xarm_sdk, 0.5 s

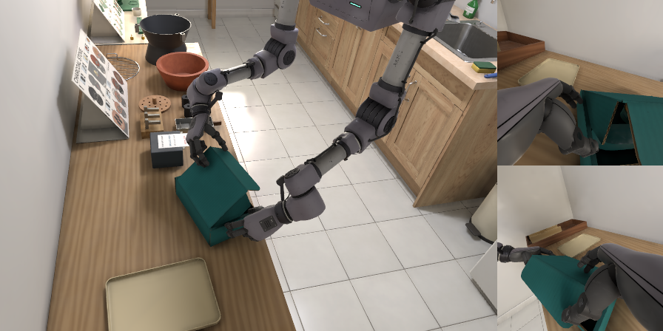R 430 -80 959, -19 71 -68, 97 24 -2, 80, tips 16 -2 124, 25 94 125, 5 92 125, -11 40 66, -27 37 59. L 485 129 884, 0 -71 -71, -100 -7 7, 72, tips 17 -2 124, 24 -89 125, 5 -90 125, -11 -40 66, -27 -37 60. Base. Camera 977 657 1748, -51 -54 -67, -77 63 8
right.set_servo_cartesian([430.4, -80.2, 958.9, -178.6, -47.2, 102.7])
right.set_gripper_position(707)
right.move_thumb(15.5, -1.6, 123.9)
right.move_index(24.8, 94.3, 125.2)
right.move_middle(5.0, 92.2, 125.4)
right.move_ring(-11.3, 40.2, 65.6)
right.move_little(-27.0, 37.5, 59.4)
left.set_servo_cartesian([485.0, 129.4, 883.9, 174.4, -44.8, -82.1])
left.set_gripper_position(637)
left.move_thumb(17.4, -2.4, 124.0)
left.move_index(24.3, -89.0, 125.0)
left.move_middle(5.0, -89.6, 124.9)
left.move_ring(-11.3, -40.0, 66.1)
left.move_little(-27.0, -37.4, 59.6)
base.move(0.0, 0.0, 0.0)

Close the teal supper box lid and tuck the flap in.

right.set_servo_cartesian([424.8, -79.5, 952.9, -184.7, -45.9, 104.8])
right.set_gripper_position(607)
right.move_thumb(15.1, 10.4, 125.6)
right.move_index(24.3, 88.5, 125.7)
right.move_middle(5.0, 88.3, 125.4)
right.move_ring(-11.6, 40.3, 64.9)
right.move_little(-27.2, 37.2, 58.8)
left.set_servo_cartesian([482.2, 129.6, 878.6, 175.9, -44.3, -83.3])
left.set_gripper_position(505)
left.move_thumb(5.6, -10.8, 123.7)
left.move_index(24.3, -88.3, 125.1)
left.move_middle(5.0, -89.5, 124.7)
left.move_ring(-11.3, -39.9, 66.2)
left.move_little(-27.0, -37.4, 59.7)
base.move(0.1, 0.0, 0.0)
